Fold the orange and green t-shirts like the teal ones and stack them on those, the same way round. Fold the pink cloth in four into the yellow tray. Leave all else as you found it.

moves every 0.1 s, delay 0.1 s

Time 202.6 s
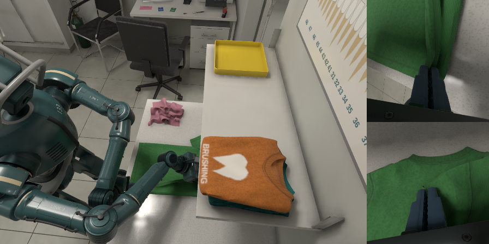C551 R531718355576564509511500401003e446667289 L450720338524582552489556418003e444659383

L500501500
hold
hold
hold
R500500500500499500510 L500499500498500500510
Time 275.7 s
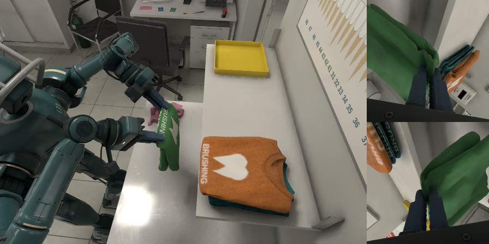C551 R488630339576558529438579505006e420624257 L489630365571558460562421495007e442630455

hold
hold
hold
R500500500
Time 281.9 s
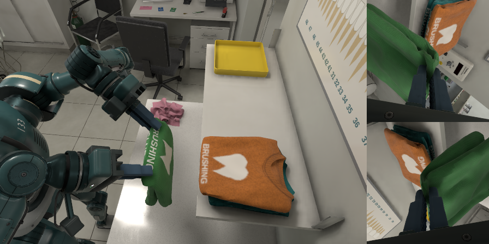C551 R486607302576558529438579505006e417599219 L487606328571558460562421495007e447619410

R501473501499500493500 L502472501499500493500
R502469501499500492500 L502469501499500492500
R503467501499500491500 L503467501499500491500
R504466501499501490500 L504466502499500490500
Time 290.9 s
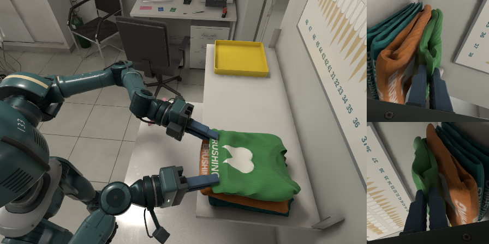C551 R522619303595516526484599501006e430620225 L523618329589516458517401498006e446637417

R490510500501501505500 L490510501501500505500
R494506500500500503500 L494505501
R498502500
L500500500500500501500
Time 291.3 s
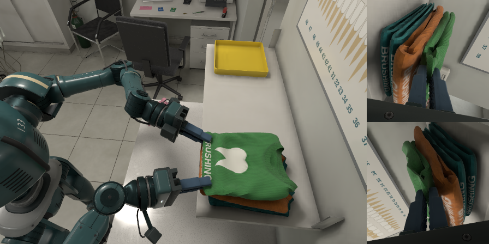C551 R519622303594521526478598502006e430620223 L520621329588521458522402498006e445637418

hold
hold
R500499500500500501510 L499499500
R500498500500500501508 L499498500500500500507
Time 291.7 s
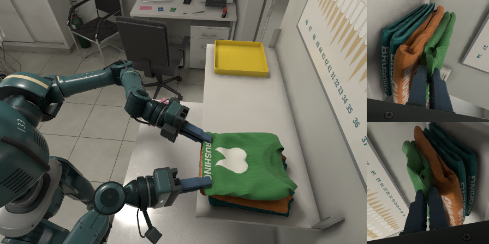C551 R519622303594521526478598502006e429619223 L520621329588521458522403498006e445637418

R499497500 L499497500
R499497500500500499506 L499497500500500500508
R499497500 L499497500
R498497500500500500509 L498497500500500500506
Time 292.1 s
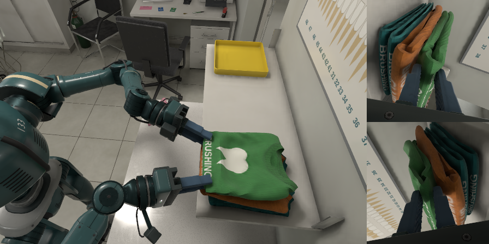C551 R519621303594521526478598502021e429619223 L520620329588521458522403498021e445636418

R497497501 L498498500
R496498501 L497498501
R494499501500500501500 L494498501500500501500
R492498501e497494498 L491498501
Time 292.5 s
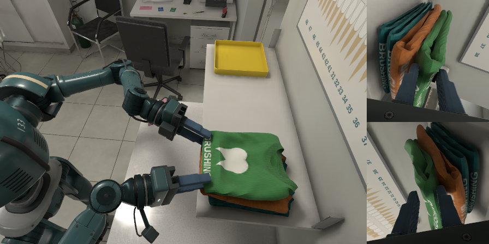C551 R517620303594521526477597502026e429618223 L519619330588521458522403498027e445636418

R489498501500500501500 L488498500500500501500
R487499501500500501503 L487498501500500501503
R484499501501500503500 L485498501500500503500
R483498501501500505500 L484498501500499505500
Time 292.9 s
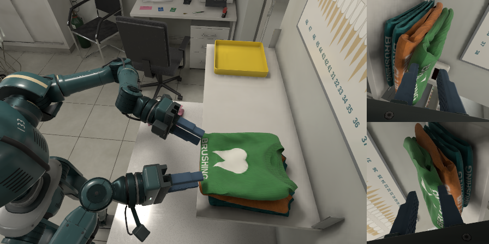C551 R512619304594523526476597502029e428617222 L514619330588523458524403498030e444635420

R481497501501500507500 L481497501501500507500
R479495502500500507500 L479496501501500507500
R478494502500500507500 L478495502501500507500
R479495502500500506500 L479495502501500506500
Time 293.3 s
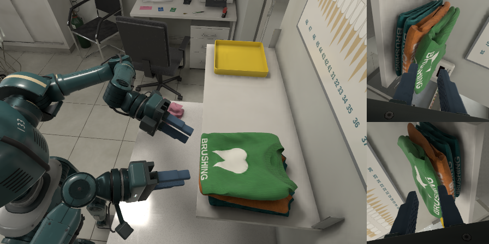C551 R504618304591531526467594503029e426614221 L505617330585531458533406497030e444632420

R487498501 L487497501
R495499500 L495499500
R500500500500500501500
hold
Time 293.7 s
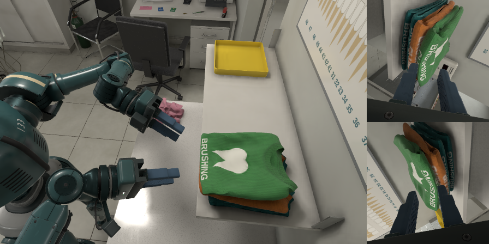C551 R499617304590535526463593503029e424611220 L501616331584535458537407496030e444630421

hold
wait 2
L500500499
L500500498
Le500496499
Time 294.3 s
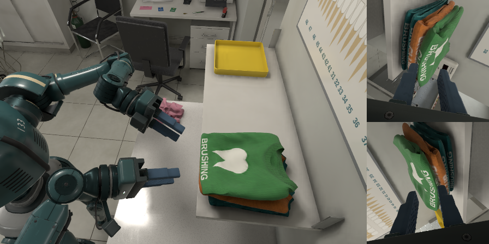C551 R500617304590535526463593503029e424611220 L501616331584535458537407496030e444630421

hold
hold
hold
B500501500
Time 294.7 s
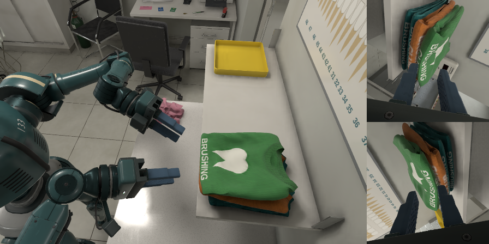C551 R500617304590535526462593503029e424611220 L501616330584535459537407496030e444629421

B500503500
B499506500
B498509500
L500500501 B498513500
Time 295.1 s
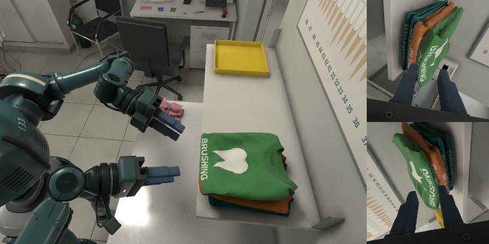C551 R500617306590535526462593503029e424611221 L501616332584535459537407496030e444629422

B498516500
B497519500
B497521499
B497524499
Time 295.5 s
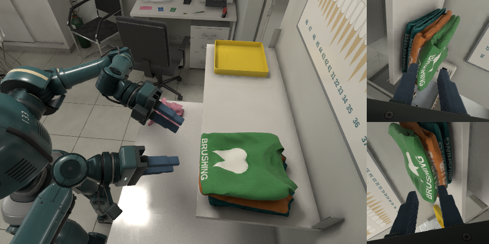C551 R499617313590536526462593503029e424611227 L500616339584535458537407496030e443629428

B496527499
B495529500
B495531500
B495533500
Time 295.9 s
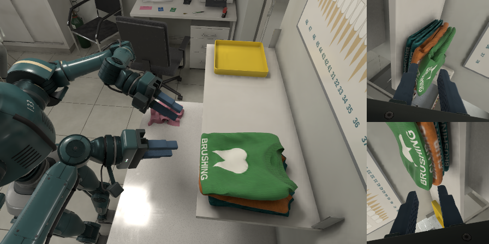C551 R498617324590535526462593503029e422611238 L499616350584535458537407496030e442629439

B495535499
B495537499
B495538499
B494539500
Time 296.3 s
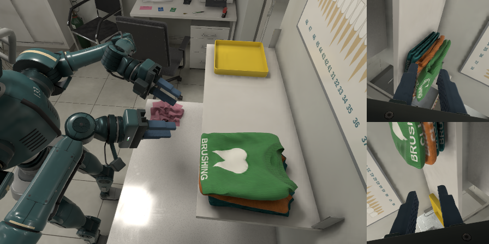C551 R496617339590535526463593503029e421611253 L498616365584535458537407496030e441629453

B494540500
B494541499
B494541499
B494541499
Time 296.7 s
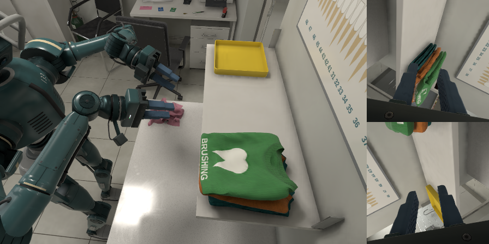C551 R495617355590535526463593503029e419611269 L496616381584535458537407496030e440629470

B494541500
B494541499
B494540499
B494539499
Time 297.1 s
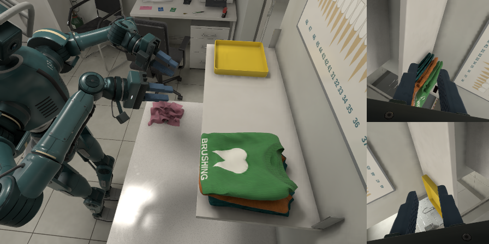C551 R493617373590535526463593503029e417611287 L495616398584535458537407496030e438629487

B494538500
B495537500
B495535500
B495533499
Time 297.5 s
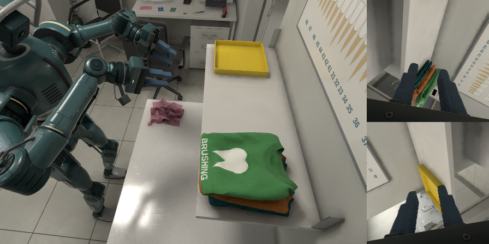C551 R492616388590535526463593503029e416611303 L493616414584535458537407496030e437629503

B495531499
B496529499
B496526500
B497524500
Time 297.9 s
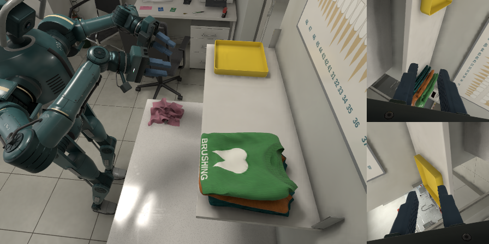C551 R491616401590535525463593503029e415611316 L492616427583535457537407496030e436629516

B497521500
B497518500
B497515500
B498512500
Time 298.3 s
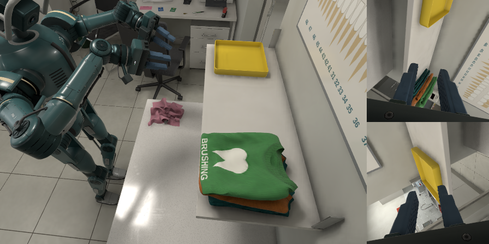C551 R490617409590535525463593503029e414611325 L492616435583535457537407496030e435629525

B499509499
B500506500
hold
hold
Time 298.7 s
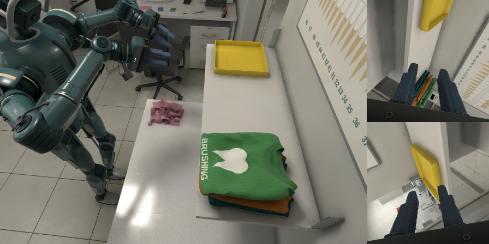C551 R490617413590535525463593503029e413611329 L492616439583535457537407496030e435629530

hold
R500507502500500503500 L500507502501501503500
R500515505501500506500 L500516506501501506500
R500522507501500508500 L500522510501501508500
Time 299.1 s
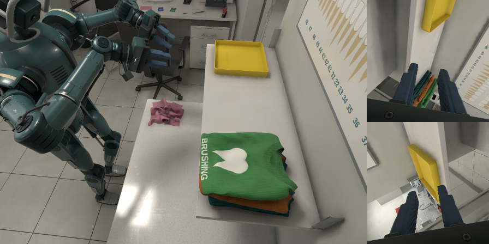C551 R490618413589538525460592504029e414611329 L491618439582538457539408495030e435629530

R500524507501500509500 L500524510501502509500
R500527507501500510500 L499526509502502510500
R499529508501500511500 L500529510502502511500
R500531508501500512500 L500533511502502512500
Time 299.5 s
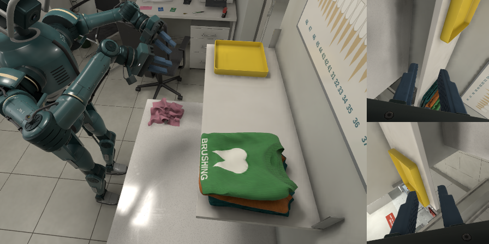C551 R490629416583549526448585505029e417614332 L491628443575549456551414492030e433632534

R500533509502500512500 L500533511502502513500
R500535508502500513500e508507508 L500535511503503513500
R500537507502500514503e508506509 L500536510503503513500
R500537507501500514500e508509508 L499539509502503514500
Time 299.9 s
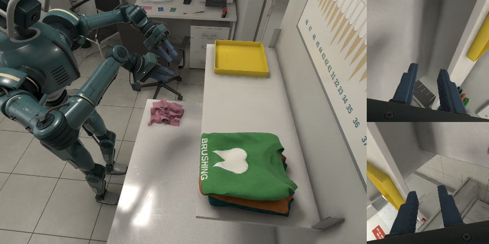C551 R490643419573563527433574507029e420617335 L491642448564563455565425487030e431636537

R499539507502500514500 L500539509502502515500
R499540506502500515500 L500540507503502515500
R500541505502500515500 L499540505503503515503
R500541504502500515500 L499541504503503515500
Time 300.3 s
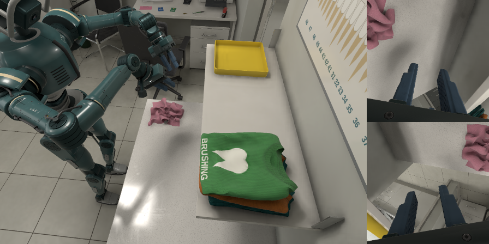C551 R490657422560575528421561508032e423622338 L492657451550575456577439483030e430641538

R499540503502500514500 L499541503503503514500
R500539502502500514500 L500541502503504514500
R500540501502500514500 L500540501504505513500
R501540500501500513500 L501539501505505513500
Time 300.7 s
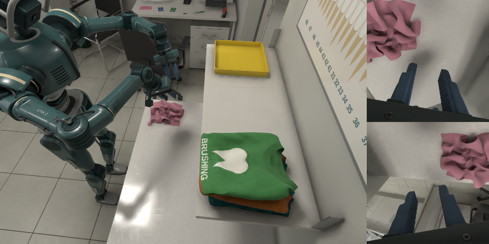C551 R490676423541586530409540510032e426629342 L491676452528586457588459476033e431646535

R501539501501500512500 L501539501505505512500
R501537500501501512500 L502537501504505512500
R501536501502501512500 L502536501504505511500
R502534500502500511500 L502535501504504511500
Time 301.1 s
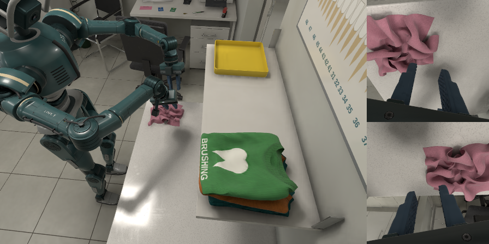C551 R490691424527591531404525510032e429637346 L492690452511591461591475468033e434650528

R502532500502500510500 L502532501504504510500
R502529500501500510500 L502529501504504509500
R502527500501501509500 L503527501503503508500
R502524501501501508500 L503524501503503508500
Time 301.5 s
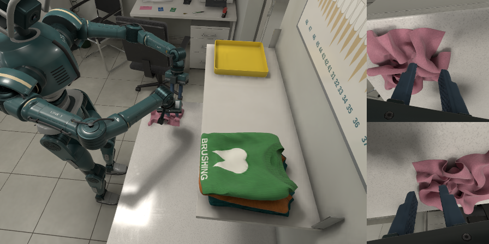C551 R491706424511594533401507511032e430645352 L493705452494594466592492461033e437653519

R501520500501500506500 L502521500502503506500
R500512500500500504500 L501512500502502503500
L500504500501500501500
L500499500
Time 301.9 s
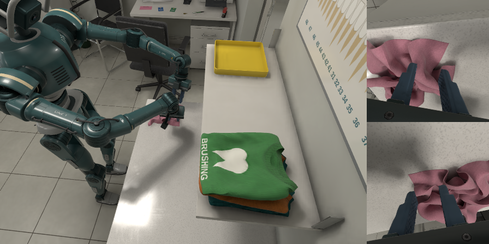C551 R491713424504594534401500512032e431649357 L494713453485594469591500458033e439655511

hold
R501501500
R502504501 L501504500
R502508502500500500497 L501509500500500500497
R502513503500500500497 L501514500
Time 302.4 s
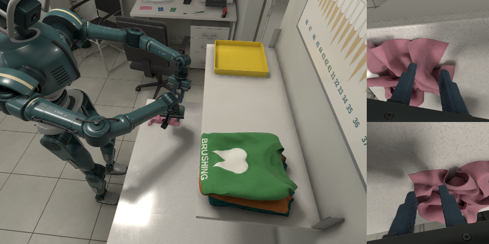C551 R491713424504594534401500512032e431650358 L494713453486594469591500458033e439655510

R502517503 L501517499
R502519503 L501518499
R502518503 L501518499
R502515503 L502515500
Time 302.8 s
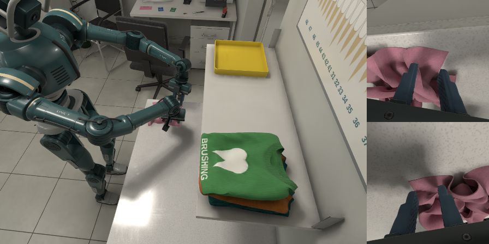C551 R492720425504594534401499512029e431653361 L494719452485594469591500458030e438658508

R502512502 L501512500
hold
R500503500500500500497 L500504500500500500497
R500503500500500500500 L500504500500500500496
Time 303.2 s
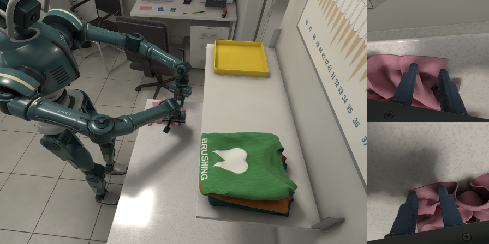C551 R493724426504594534401500512029e431655364 L495723452485594469591500458030e438659506

R500503500 L500504500500500500490
hold
L501504501500500499509
hold
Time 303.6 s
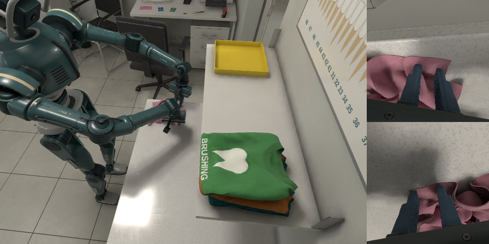C551 R493724426505594534401500512026e431655364 L495723452485594469591501458019e438659506

L500504501500500500500
R500503500500500500503
hold
R500503500500500501495 L500504500500500500496
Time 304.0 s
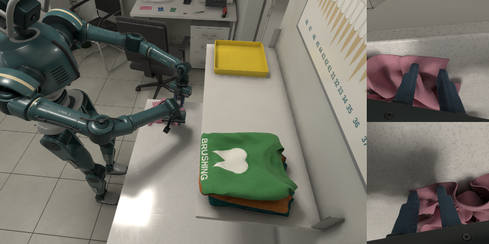C551 R493724426505594534401501512029e431655364 L495723452486594469591500458027e438659506

hold
hold
L500504501
R500503499500500500495 L500504501500500500495
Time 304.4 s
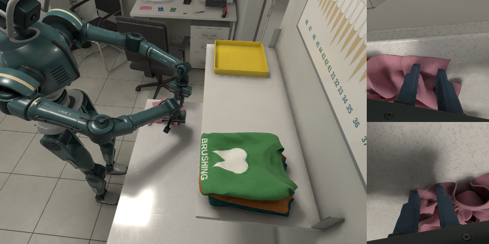C551 R493724426504594534401500512024e431655364 L495723452485594469591500458024e438659506

hold
hold
hold
R500503499499500501496 L500504500500500499495
